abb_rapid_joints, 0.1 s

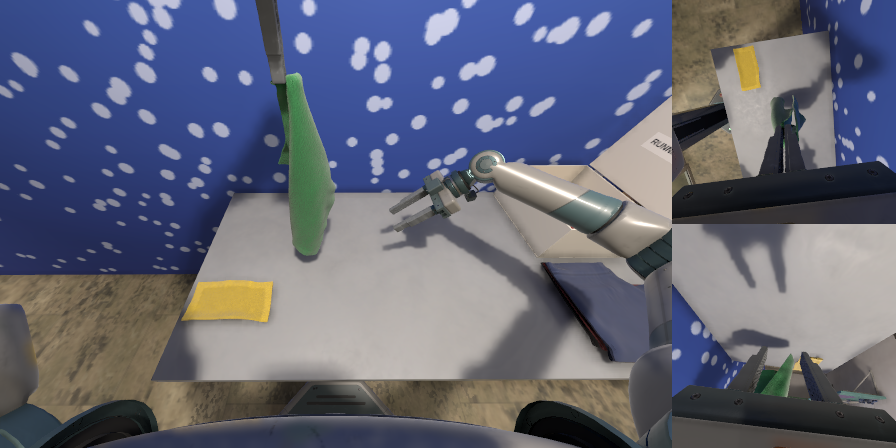R joints 65 55 -71 100 112 -62 -57, 594 -184 188, -1 71 -71, -100 -1 0, 60. L joints 126 21 -97 76 122 -104 -33, 611 105 561, 0 0 -100, 100 1 0, 4. Torso joints 749. Base. Head 0 49. Camera 135 -1 691, 66 0 -75, 0 -100 0
T_ROB_R: MoveAbsJ [65.2,54.6,-71.3,99.8,112.1,-61.8,-57.2], vmax, fine, tool0;
T_ROB_R: g_MoveTo 60.4;
T_ROB_L: MoveAbsJ [126.2,20.7,-97.0,75.5,121.5,-104.0,-32.7], vmax, fine, tool0;
T_ROB_L: g_MoveTo 4.5;
Set_torso [748.7];
Set_base [0.0,0.0,0.0];
Set_head [0.1,48.7];

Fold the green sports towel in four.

T_ROB_R: MoveAbsJ [65.2,54.5,-71.3,99.8,112.0,-61.8,-57.1], vmax, fine, tool0;
T_ROB_L: MoveAbsJ [126.1,20.9,-97.0,75.8,121.4,-103.9,-32.6], vmax, fine, tool0;
T_ROB_L: g_MoveTo 0.0;
Set_base [0.1,-0.2,0.0];
Set_head [0.1,48.6];
